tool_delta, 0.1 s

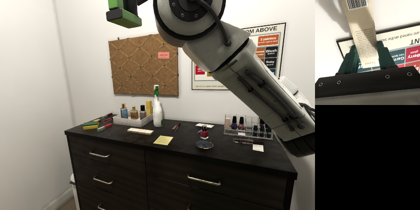R 555 119 837, 32 11 94, -95 0 32, 42. Base. Camera 361, -1 22 98, 100 5 0

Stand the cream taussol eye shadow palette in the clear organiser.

R531489501512494500493 B500500500
